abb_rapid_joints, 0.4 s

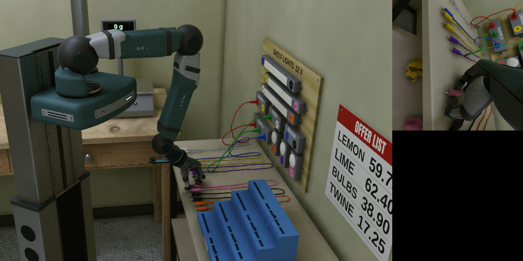R joints -49 80 120 -62 -34, 316 285 0, 36 -10 -93, 25 97 0, 10, tips 17 24 107, 19 55 109, 6 44 74. Torso joints 901. Base. Camera 879 -1002 854, -37 83 -41, 91 41 2
MoveAbsJ [-49.0,80.3,119.8,-62.2,-34.1], vmax, fine, tool0;
g_MoveTo 10.1;
Set_thumb [17.5,24.2,106.6];
Set_index [18.8,55.2,108.6];
Set_middle [6.0,43.5,74.0];
Set_torso [900.8];
Set_base [0.0,0.0,0.0];

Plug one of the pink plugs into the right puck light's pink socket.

g_MoveTo 3.3;
Set_thumb [17.4,29.1,104.6];
Set_index [19.1,50.9,106.0];
Set_middle [6.0,43.5,71.1];
